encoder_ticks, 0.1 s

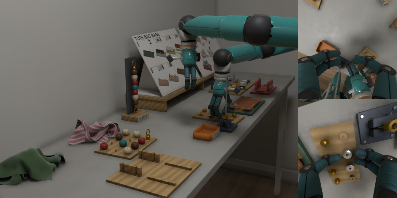R joints 91 11 -65 62 72 -91 -1, 496 98 23, 0 1 -100, 35 94 1, 29, tips 0 -23 129, 12 23 131, -12 22 131. L joints 103 51 -78 66 -82 90 -31, 602 202 156, 0 0 -100, 36 -93 0, 30, tips 0 24 130, 12 -23 131, -12 -23 131. Torso joints 455. Base. Camera 273 1489 484, 34 -90 -27, -94 -35 -3
3087,2168,1309,2759,2866,1017,2033,29,0,-23,129,12,23,131,-12,22,131,3223,2625,1164,2801,1113,3072,1690,30,0,24,130,12,-23,131,-12,-23,131,455,0,0,2048

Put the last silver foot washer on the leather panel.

3080,2165,1305,2754,2861,1025,2030,29,0,-23,129,12,23,131,-12,22,131,3223,2625,1164,2801,1113,3072,1691,30,0,24,130,12,-23,131,-12,-23,131,455,0,0,2048
